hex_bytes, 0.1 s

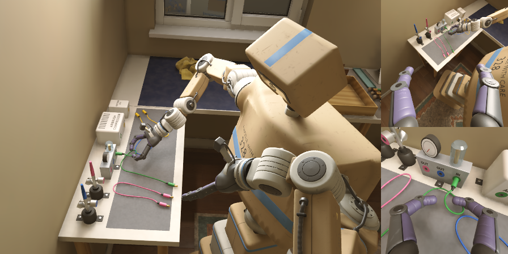R -192 898 921, -75 61 -27, -35 -1 94, 28, tips 0 -22 130, 0 22 131. L 75 556 502, -41 71 57, 69 -18 71, 126, tips 0 75 146, 0 -74 147. Base. Camera 945, 4 63 78, 100 -6 0

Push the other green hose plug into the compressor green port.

7D47917D4913802728C80800800800800800800800800800800800800000800800800800800800800800800
